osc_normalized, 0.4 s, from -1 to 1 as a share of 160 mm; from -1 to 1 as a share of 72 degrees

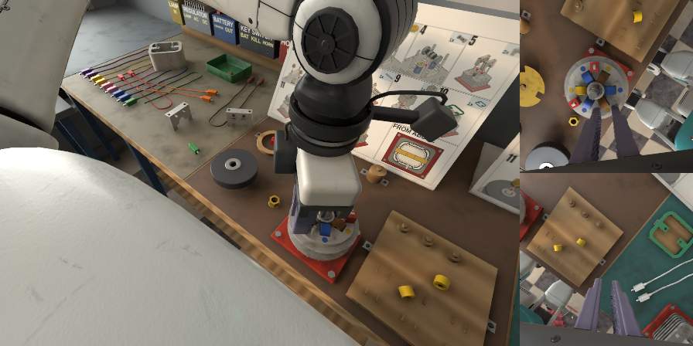R 362 -203 993, 0 0 -100, 48 -88 0, 16. L 304 106 936, 0 0 -100, -80 -60 0, 18. Base. Camera 130 47 1252, 50 39 -77, 61 -79 0

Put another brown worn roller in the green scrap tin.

[0.000, 0.000, 0.000, 0.000, 0.000, 0.000, 0.75, 0.009, -0.011, 0.000, 0.000, 0.000, 0.000, 0.82, 0.000, 0.000, 0.000]
